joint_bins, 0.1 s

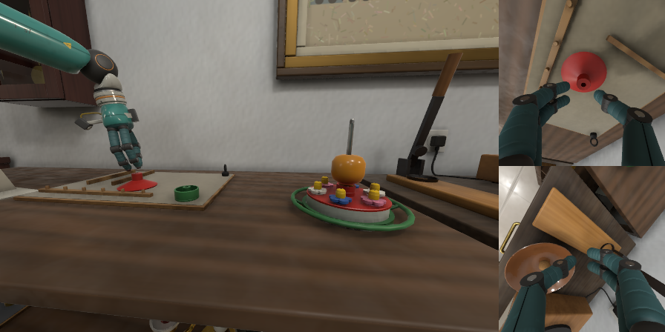R joints 131 66 -100 63 -56 68 134, 694 -243 159, 25 31 -92, 37 85 39, 15, tips 0 -17 145, 12 16 147, -12 16 147. L joints 113 126 -96 104 -66 71 48, 390 538 78, 16 -15 -98, 64 77 -2, 35, tips 0 27 145, 12 -25 146, -12 -26 146. Torso joints 366. Base. Head 31 10. Camera 172 48 145, 84 51 -17, 52 -85 0

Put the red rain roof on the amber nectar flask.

128 128 128 128 128 128 128 31 128 128 128 128 128 128 128 128 128 128 128 128 128 127 128 129 71 128 128 128 128 128 128 128 128 128 128 128 128 128 128 128
